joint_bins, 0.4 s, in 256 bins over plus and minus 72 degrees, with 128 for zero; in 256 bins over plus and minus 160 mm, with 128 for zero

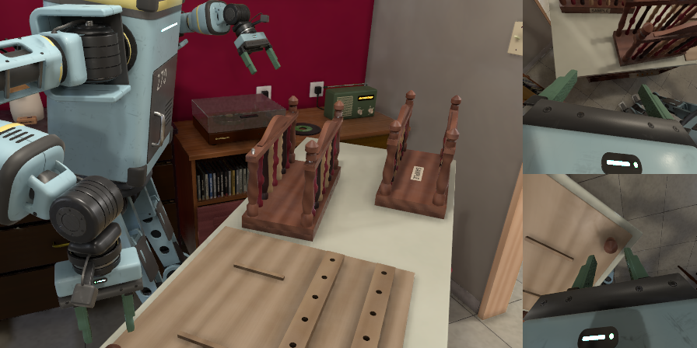R joints 99 121 -114 109 -98 67 -126, 131 -632 91, 0 0 -100, -91 -42 0, 50. L joints 128 104 -110 137 96 -61 -7, 339 350 296, 49 -42 -76, -64 -76 0, 110. Torso joints 511. Base. Camera 373 -1125 585, -3 91 -42, 100 4 2

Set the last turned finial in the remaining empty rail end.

130 127 124 126 127 126 128 116 128 128 127 128 128 128 128 255 129 128 128 128
